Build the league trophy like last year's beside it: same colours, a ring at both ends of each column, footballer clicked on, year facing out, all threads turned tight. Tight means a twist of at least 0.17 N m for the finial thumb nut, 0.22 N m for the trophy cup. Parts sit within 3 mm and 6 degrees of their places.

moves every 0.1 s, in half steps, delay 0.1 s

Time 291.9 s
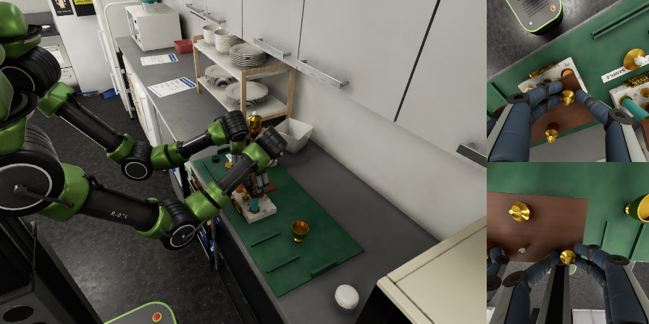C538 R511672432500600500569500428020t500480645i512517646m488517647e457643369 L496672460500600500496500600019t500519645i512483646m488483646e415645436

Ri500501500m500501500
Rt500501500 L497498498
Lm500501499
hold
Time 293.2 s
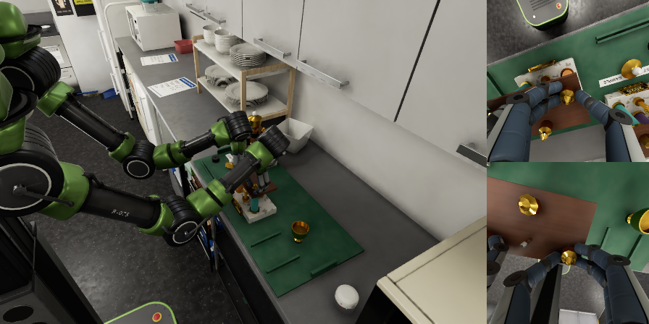C538 R511672433500600500570500429020t500481645i512518646m488517647e457643370 L496672460500600500494500600018t500519645i512483646m488483646e416645436

R498498499500504500500 L497500500500504500500
Rt500501500m500495500 Li500505501
R498500499500510500500t500502499i500499499m500498499 L497498500500510500500t500498500i500501500m500501500
R498500499500548500500t500507497i500496498m500495497 L500498500498546499500t500493498i500504498m500505499
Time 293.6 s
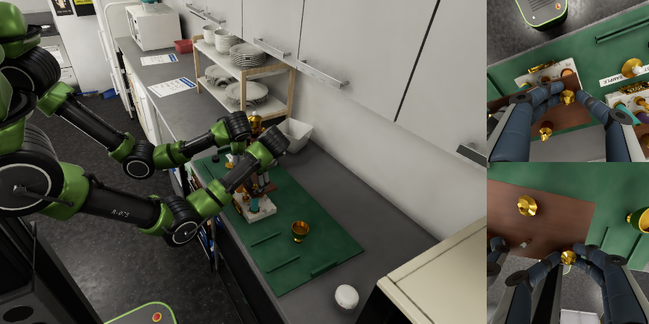C538 R511672432500600500569500427017t500481646i512516647m488515647e457643369 L496672460500600500496500600019t500520646i512486647m488482647e415645436

R497500500500590500500t500512495i500493497m500492496 L500498500498590499500t500489496i500507496m500509497
R498498499500624500500t500512495 L498498499500624500500t500493497i500505497m500506498
R498498499501638498500i500493498 L498496499501638498500t500496498i500504498m500503499
R500498497501642498500t500511496 L500496497501642498500t500495498i500505498m500503499
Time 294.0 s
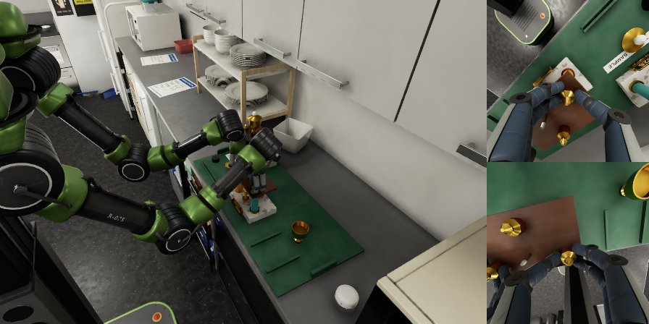C538 R511672433499600499516499401015t500483645i512515646m488514646e451649366 L497672460499600499553501585015t500518645i512486646m488485646e408650436

R500498497501636498500 L500496497501636496500t500493497m500504498
R498496499502598497500 L500496497501598496500t500492497i500506498m500505498
R498496499 Lt500491497i500507498m500506498
hold
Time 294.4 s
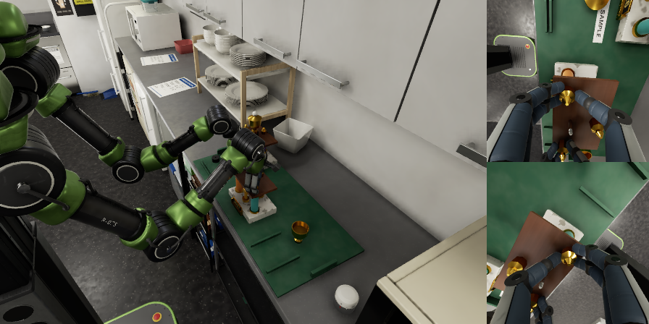C538 R511672433500600500456500410015t500483645i512515646m488515646e444652364 L497672460500600500592500539014t500517644i512487646m488485646e403652439

R500496497500504500500 Lt500494499i500505499m500504499
hold
Li500505498
hold
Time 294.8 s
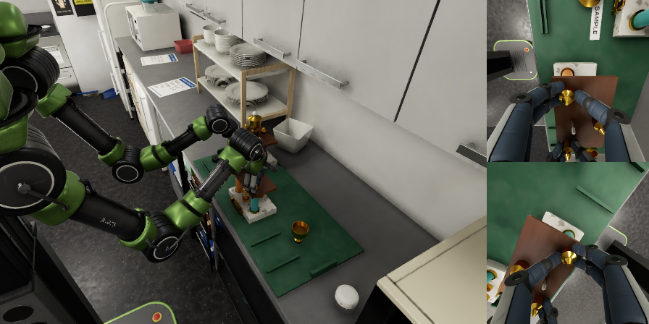C538 R511672433500600500454500411015t500483644i512515646m488515646e444652364 L497672460500600500593500537015t500518645i512486646m488485646e403653439

hold
L498494496
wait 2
Lt500493497
Lt500492497i500506498m500506498
Lt500491496i500507497m500507497
hold
R497498498t500505499i500496499m500496499 Lt500495499i500504499m500504499
R497498498500498500500t500499500i500499500m500499500 L498494496500498500500t500500501i500500501m500499500
R497498498500472500500t500499500i500502500m500501500 L497494498500472500500t500502500i500498500m500498500
R497498498500428500500t500499500m500502500 L497496498500428500500t500502500i500498500m500498500
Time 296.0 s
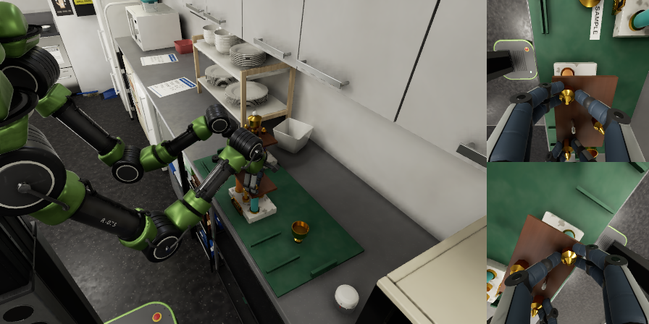C538 R511672433500600499461499408018t500481645i512517647m488516647e445652364 L497672460500600500590500544018t500520646i512485647m488483646e403652439

R497498498500388500500 L497498498499390502500t500501499
R497500498500366500500 L498500499500368500500
R498498499502360501500t500500499 L497500500502360501500
R498498499502358501500 L497498500502356501500
